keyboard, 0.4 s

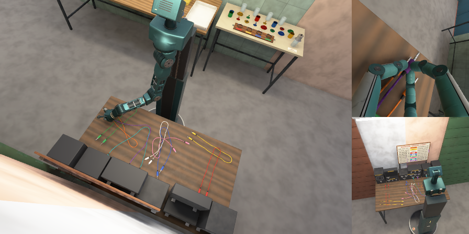R -414 1328 718, -54 64 55, 39 -39 84, 9, tips 0 -14 152, 8 4 150, -13 8 153. Base. Camera 1374, 10 88 47, 99 -11 0

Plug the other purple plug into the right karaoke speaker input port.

> f14 w2 x2 thumb 0 -3 1 middle -4 2 1
